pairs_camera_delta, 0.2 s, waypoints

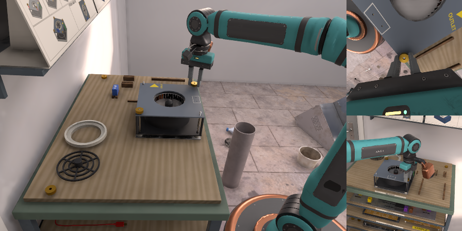R 82 -126 969, -7 83 56, -94 -24 24, 23. Camera 560, 7 -83 -56

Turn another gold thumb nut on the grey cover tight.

position x=+0 y=+1 z=-2 rotation rx=-2.5 ry=+27.5 rz=+18.1 grip=-6
